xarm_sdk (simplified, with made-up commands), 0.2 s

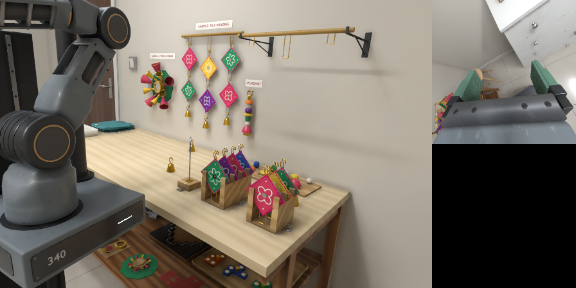R 217 -186 385, 80 -24 -54, -43 -86 -26, 94. Base. Camera 661 -308 410, -47 85 -25, 87 49 5
arm.set_servo_cartesian([217.0, -186.3, 384.7, -154.2, -52.8, -47.8])
arm.set_gripper_position(850)
base.move(0.0, 0.0, 0.0)

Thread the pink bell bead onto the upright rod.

arm.set_servo_cartesian([218.8, -186.4, 384.3, -154.3, -52.7, -47.7])
base.move(36.9, 0.0, 0.1)
